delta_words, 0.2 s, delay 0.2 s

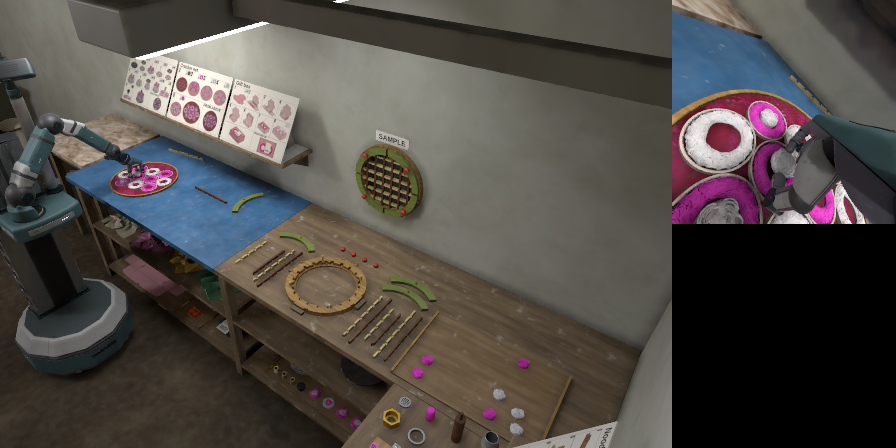R -1120 1374 2356, 0 100 0, 50 0 87, 20, tips 16 23 106, 17 71 108, 6 45 63. Base. Camera 1393, -1 59 81, 100 1 0

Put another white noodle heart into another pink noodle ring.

R down 5 near 1 tipaway 0 close 15t500505498i501495498m500500500
